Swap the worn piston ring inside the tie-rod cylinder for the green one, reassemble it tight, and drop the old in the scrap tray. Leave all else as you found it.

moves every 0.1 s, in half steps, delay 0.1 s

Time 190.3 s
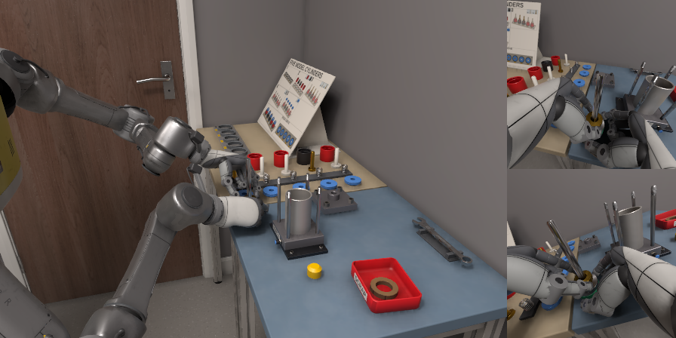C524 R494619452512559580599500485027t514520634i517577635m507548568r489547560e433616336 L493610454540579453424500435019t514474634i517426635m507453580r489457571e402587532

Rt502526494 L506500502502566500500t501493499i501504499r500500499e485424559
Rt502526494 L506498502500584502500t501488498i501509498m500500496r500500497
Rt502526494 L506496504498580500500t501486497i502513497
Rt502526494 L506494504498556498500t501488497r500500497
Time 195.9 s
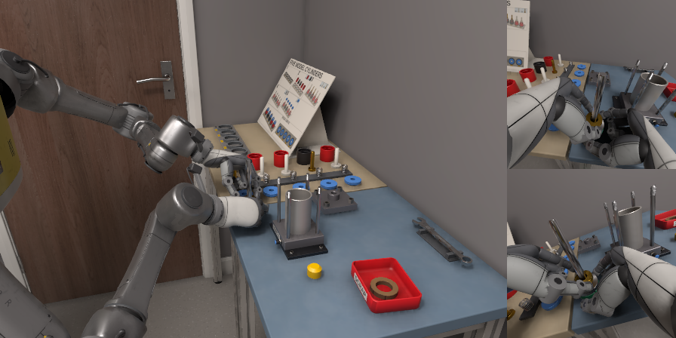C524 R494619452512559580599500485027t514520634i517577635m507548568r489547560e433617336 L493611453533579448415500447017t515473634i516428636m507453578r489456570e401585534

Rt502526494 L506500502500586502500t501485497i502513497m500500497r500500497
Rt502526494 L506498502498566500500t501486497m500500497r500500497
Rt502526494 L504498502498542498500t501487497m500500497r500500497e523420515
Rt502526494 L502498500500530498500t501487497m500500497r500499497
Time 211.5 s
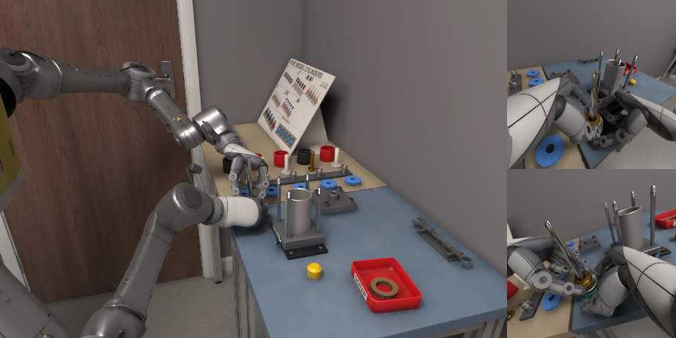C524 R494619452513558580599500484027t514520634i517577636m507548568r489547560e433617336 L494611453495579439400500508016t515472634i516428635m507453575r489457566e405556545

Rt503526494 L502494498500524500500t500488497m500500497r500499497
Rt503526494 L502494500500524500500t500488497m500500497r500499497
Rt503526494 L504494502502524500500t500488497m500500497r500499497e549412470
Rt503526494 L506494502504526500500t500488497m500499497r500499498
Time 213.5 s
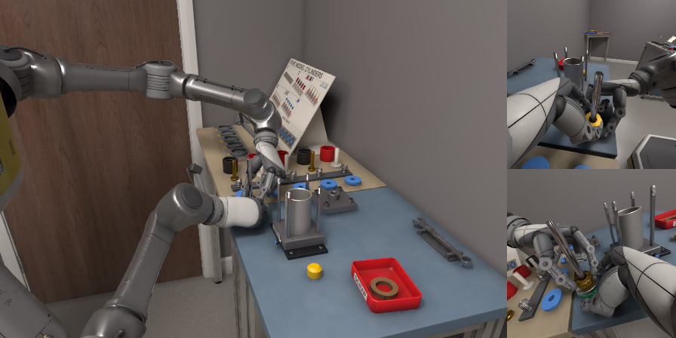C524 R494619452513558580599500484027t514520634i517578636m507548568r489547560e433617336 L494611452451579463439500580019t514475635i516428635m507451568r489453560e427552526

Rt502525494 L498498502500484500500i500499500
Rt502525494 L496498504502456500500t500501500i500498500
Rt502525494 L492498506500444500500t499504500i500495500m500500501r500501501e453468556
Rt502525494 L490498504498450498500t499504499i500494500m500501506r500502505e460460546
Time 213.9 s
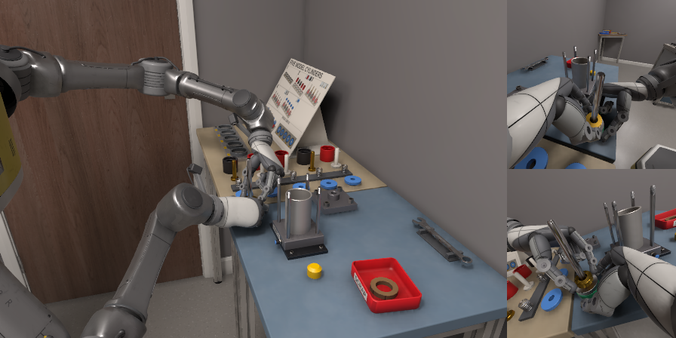C524 R494619452513558580599500484027t514520634i517578636m507548568r489547560e433617336 L495611453459579454425499566022t514477635i516426635m507451568r489453560e423550531

Rt502525494 L494500502500458498500t500502499m500502508r500501506
Rt502525494 L494500500500460500500m500502508r500501506
Rt502525494 L496500500500462500500t500499500i500499500m500500506r500501506
Rt502525494 L490500499500470500500m500500505e498456504
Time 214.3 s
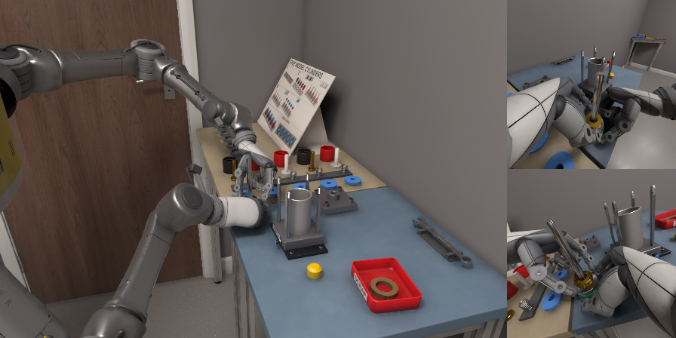C524 R494619452513558580599500484027t514520634i517578636m507548568r489547560e433617336 L494611453476579443408500539026t514479634i516421635m507454576r489455567e417539539

Rt502525494e498498502 L490498497500474500500m500500502r500501503e469540524
Rt502525494 L492500498498476500500m500500502e452592532
Rt502525494 L496500504498476498500r500500501e455590524
Rt502525494 L498500502500476498500
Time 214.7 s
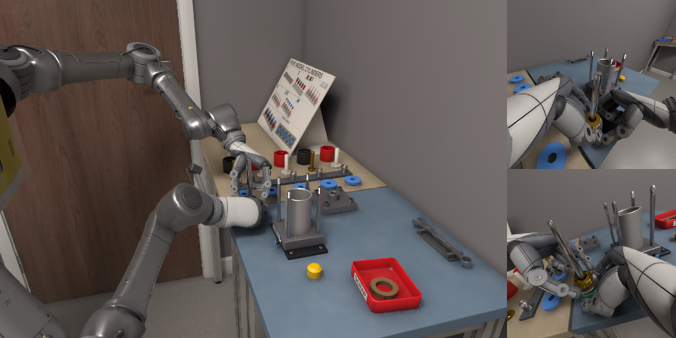C524 R494619452513558580599500484027t514520634i517578636m507548568r489547560e433617336 L494611453487579440402499521026t514479634i516420635m507453579r489457571e412542543

Rt502525494 L496500498500476498500
Rt502525494 L496500498500476500500
Rt502525494 L496500500500476500500
Rt502525494 L498500500500478500500
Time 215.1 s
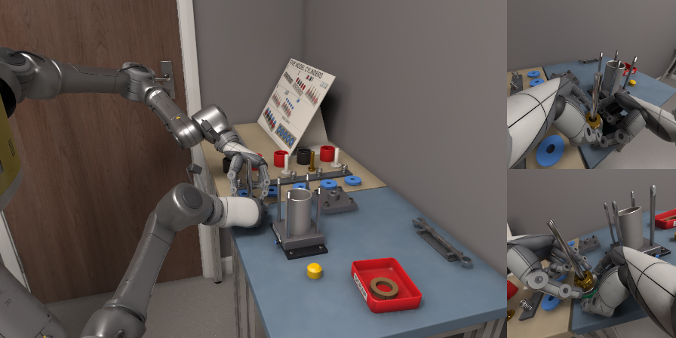C524 R494619452513558580599500484027t514520634i517578636m507548568r489547560e433617336 L494610453498579439400500503026t514479634i516420635m507453580r489456571e405557545

Rt502525494 L496500498500474498500
Rt502525494 L492502496500448500500
Rt502525494 L490502497500422500500
Rt502525494 L490500497500418498500
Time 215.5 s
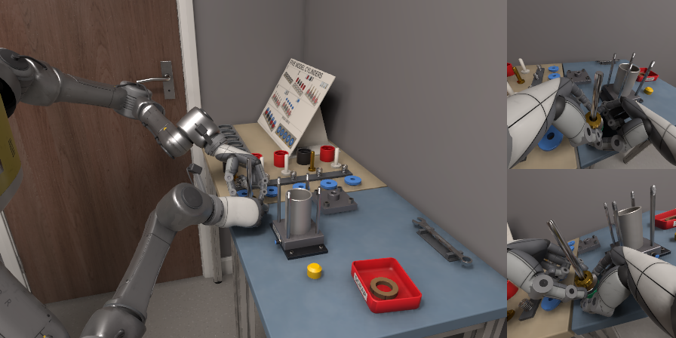C524 R494619452513558580599500484027t514520634i517578636m507548568r489547560e433617336 L493611453516579441404499472026t514479634i516420635m507453580r489456571e400571543

Rt502525494 L492498494500432498500t500499500i500501500
Rt502525494 L494498494500458500500t501496500i500504500
Rt502525494 L498500494502484500500
Rt502525494 L500502498502496500500t501496500i500504500
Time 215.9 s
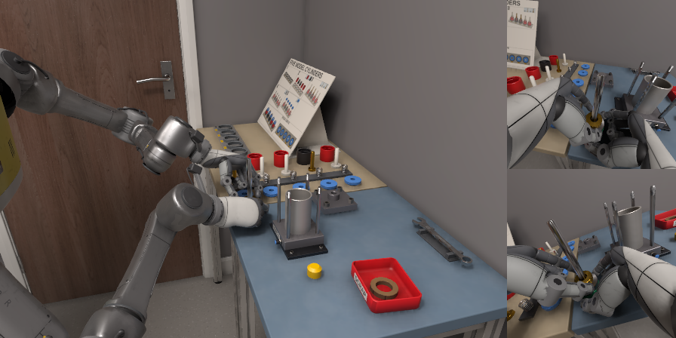C524 R494619452513558580599500484027t514520634i517578636m507548568r489547560e433617337 L493610453540578452423500436023t514477634i516422635m507453580r489456571e401589531

Rt502525494 Lt501496500i500504500
Rt502525494 Li500504500
Rt502525494 L498498498500504500500t501497500i500504500
Rt502525494 L502500500502528500500t499500500i500501500e492468530
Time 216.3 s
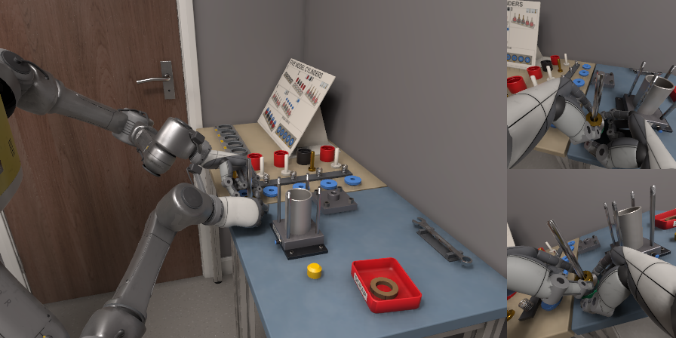C524 R494619452513558580599500484027t514520634i517578636m507548568r489547560e433617336 L493611453540578453423500436018t515473634i516426635m507453580r489456571e402589530

Rt502525494 L506500502502556500500t500495499i501506499m500500499r500500499
Rt502525494 L506500502500580502500t500491498i501511497m500500497r500500497
Rt502525494 L506496502498588500500t501488497i502513497m500500496e509380558
Rt502525494 L506494504498568500500t500489498r500500497
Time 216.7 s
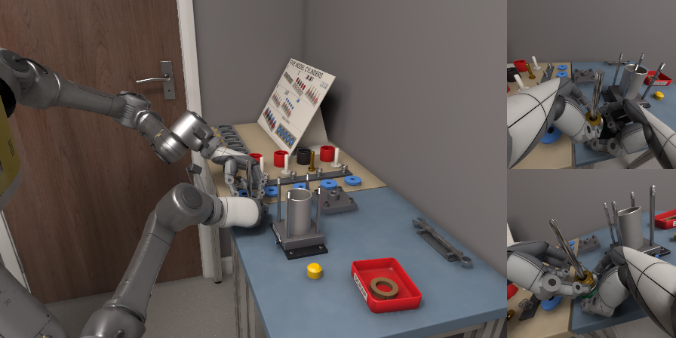C524 R494619452513558580599500484027t514520634i517578635m507548568r489547560e433617336 L493611453515580441403500476016t515472634i516427635m507453578r489456569e400578539

Rt503525494 L504494504498544500500t501488497i502513497m500500497r500500497
Rt503525494i503474492 L502494500498534500500t500488497m500500497r500500497
Rt503525494 L502494498500532500500t501488497m500500497r500500497
Rt503526494 L502494498500532500500t500488498m500500497r500499497
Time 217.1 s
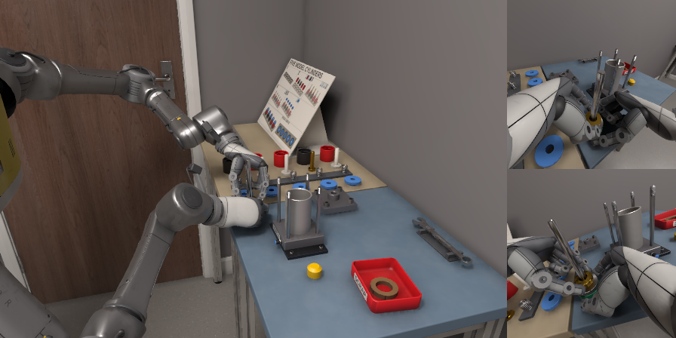C524 R494619452513558580599500484027t514520634i517577635m507548568r489547560e433617336 L494611453494579439400500510015t515472634i517427635m507453574r489456566e405558545

Rt502526494 L504496500500532500500t500488498m500500497r500499497
Rt502526494 L506496502502532498500t501488497m500500497r500499497e551422471
Rt502526494 L506494500504536500500t501488497m500500497r500499497e531492476
Rt502525494 L502494494502540500500t501487497i501511497m500499497
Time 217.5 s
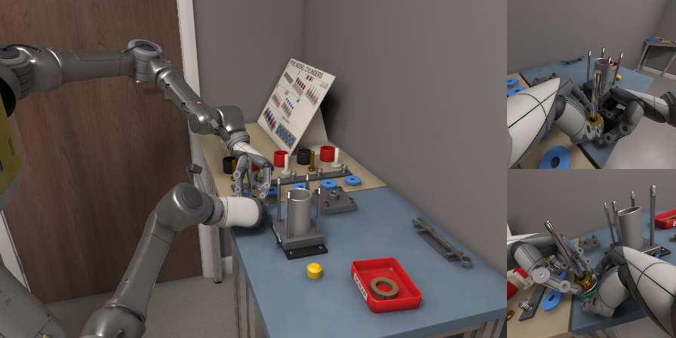C524 R494619452513558580599500484027t514520634i517578635m507548568r489547560e432617337 L494611454480579442406500533016t515473634i517428635m507453571r489455562e414540541

Rt502525494 L500496494500542500500t501486497r500499499
Rt502525494 L502496496500544500500t501486497m500499499
Rt502525494 L504496494500550502500t501486497m500499499
Rt502525494 L504496492500558502500t501488497i502509498
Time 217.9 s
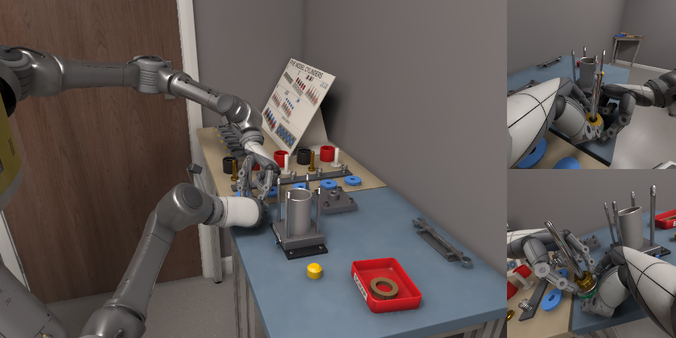C524 R494619452513559580599500484027t514520634i517578635m507548568r489547560e432617336 L494611453463579451421501561017t515473634i516428635m507452568r489454561e418550536

Rt503525494 L502496492500546500500t501494499i501504499
Rt503525494 L500494496500524500500t500500499i500499500m500501501
Rt503525494 Lt500501500
Rt503525494 L496498500i500499500
